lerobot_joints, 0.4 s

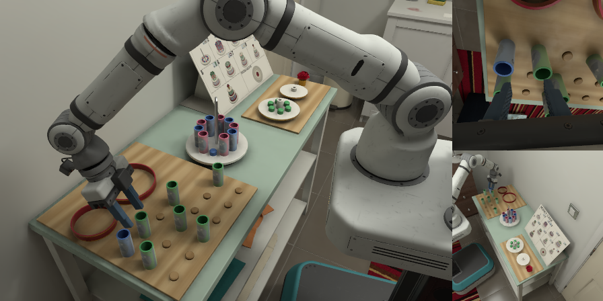R joints -24 55 76 7 68 15, 598 258 858, -37 -4 -93, 9 -100 0, 44. Torso joints 530. Base. Camera 238 690 1447, 25 -75 -62, -95 -32 0
{"j1.pos": -24.1, "j2.pos": 55.4, "j3.pos": 76.3, "j4.pos": 6.8, "j5.pos": 68.3, "j6.pos": 15.4, "grip.pos": 40, "t1.pos": 530.0, "forward.pos": 0.0, "left.pos": 0.0, "turn_left.pos": 0.0}

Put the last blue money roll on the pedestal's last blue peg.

{"j1.pos": -26.9, "j2.pos": 59.5, "j3.pos": 67.8, "j4.pos": 5.8, "j5.pos": 74.1, "j6.pos": 13.0, "grip.pos": 40, "t1.pos": 530.0, "forward.pos": 0.0, "left.pos": 0.0, "turn_left.pos": 0.0}
